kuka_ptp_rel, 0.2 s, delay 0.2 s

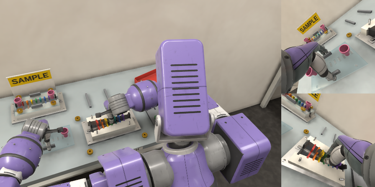R joints 122 5 -88 102 50 -98 97, 499 111 59, -1 0 -100, 100 -5 -1, 3, tips 15 33 124, 16 60 126, 6 43 72, -10 40 64. L joints 79 89 -48 115 68 -53 33, 498 390 43, 0 0 -100, -100 0 0, 82, tips 15 1 124, 23 -96 125, 6 -96 125, -10 -43 56. Torso joints 280. Camera -231 289 953, 65 -29 -70, -37 -93 4

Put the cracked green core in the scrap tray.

R: PTP_REL {A1 3.04, A2 0.67, A3 1.52, A4 0.25, A5 2.97, A6 -0.46, A7 -0.92}
R: GRIP(0.0)
R: SET_middle({middle_x 0.0, middle_y 0.0, middle_z -0.9})
R: SET_ring({ring_x 0.0, ring_y -0.1, ring_z -1.5})
L: PTP_REL {A1 0.10, A2 0.04, A3 0.10, A4 0.05, A5 0.10, A6 -0.13, A7 -0.03}
L: GRIP(67.4)
SET_torso({t1 -0.9})
